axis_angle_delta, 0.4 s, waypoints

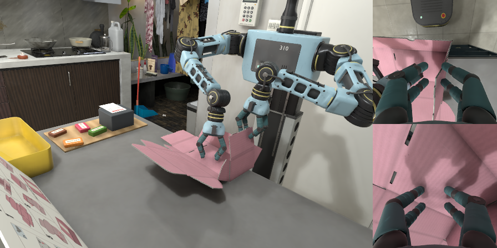R 476 -23 843, 22 13 -97, -54 84 -1, 35, tips 19 -27 131, 19 25 130, -19 27 131, -19 -27 131. L 403 82 959, 2 -9 -100, 5 99 -9, 24, tips 18 20 131, 19 -20 131, -19 -20 131, -19 20 131. Base. Camera 1186 432 1334, -71 -58 -40, -66 75 8

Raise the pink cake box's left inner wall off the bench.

right position: -0.1 0.1 -0.5; rotation: 0.03 0.01 1.00 2.6; gripper: 3.7; index: 0.0 0.1 0.1; middle: 0.0 0.0 0.0; ring: 0.0 0.0 0.0
left position: -0.8 -0.2 0.0; rotation: -0.48 0.55 -0.68 0.4; gripper: 2.4; thumb: 0.0 0.0 0.0; index: 0.0 -0.1 0.0; middle: 0.0 0.0 0.0; ring: 0.0 -0.3 0.0
base: 0.0 0.0 0.0
